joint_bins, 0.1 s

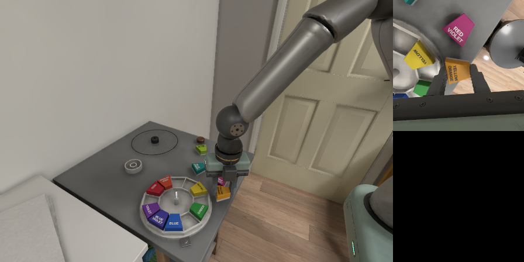R joints 7 31 29 117 -24 37 -86, 469 128 866, 0 0 -100, -83 -55 0, 39. Torso joints 494. Base. Camera 353 525 1302, 40 -76 -51, -88 -48 3

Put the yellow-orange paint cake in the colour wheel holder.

124 127 122 124 134 130 146 84 128 128 128 128
